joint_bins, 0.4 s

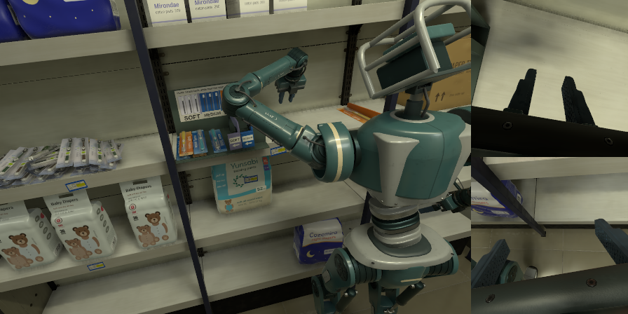R joints -55 17 27 122 63 -45 131, 223 -356 791, 60 23 -77, 35 -94 0, 110. L joints 140 54 -105 112 -82 89 64, 455 244 1275, 52 7 -85, 14 -99 0, 34. Torso joints 451. Base. Camera -589 492 1595, 88 -1 -48, -6 -99 -9

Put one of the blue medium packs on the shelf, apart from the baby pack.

128 128 128 128 128 128 128 255 141 186 132 134 115 145 77 80 128 128 128 128
